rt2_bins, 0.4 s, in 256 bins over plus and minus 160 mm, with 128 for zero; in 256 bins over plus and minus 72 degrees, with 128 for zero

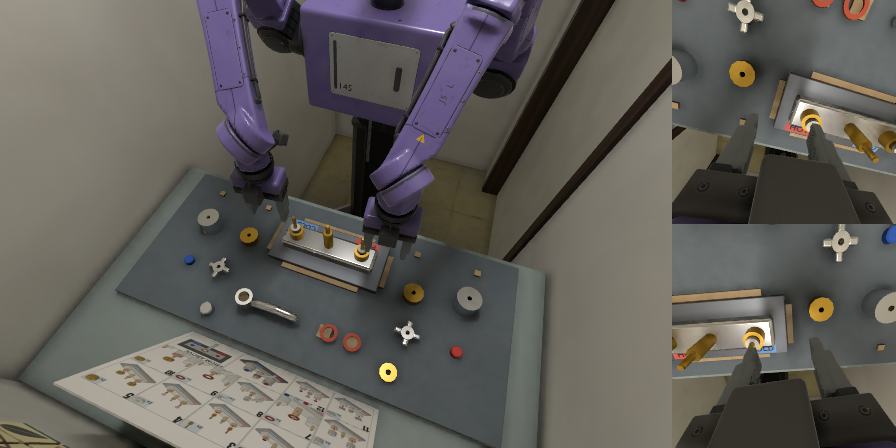R 459 -107 151, 0 0 -100, 13 -99 0, 60. L 453 154 150, 1 0 -100, 12 -99 0, 60. Base. Camera 798 199 744, -50 -22 -83, -38 92 -2

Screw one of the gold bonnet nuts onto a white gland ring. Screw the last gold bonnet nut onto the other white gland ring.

0 138 90 83 128 128 138 93 138 171 84 128 129 139 92 128 128 128
